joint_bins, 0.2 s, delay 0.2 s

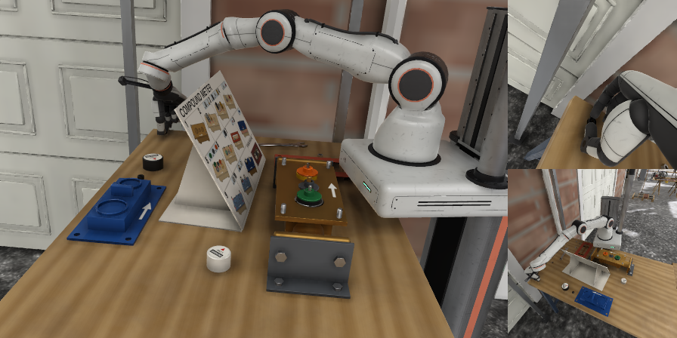R joints 33 72 44 -61 70 73, 665 -533 -2, -1 0 -100, -25 -97 0, 1, tips 25 49 154, 26 83 156, 9 61 98, -14 57 88, -30 57 79. Torso joints 575. Base. Camera 568 941 516, -14 -91 -40, -99 12 6

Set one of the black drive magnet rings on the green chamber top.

128 126 130 128 127 129 0 128 128 128 128 128 128 128 128 127 127 128 127 128 128 127 128 128 128 128
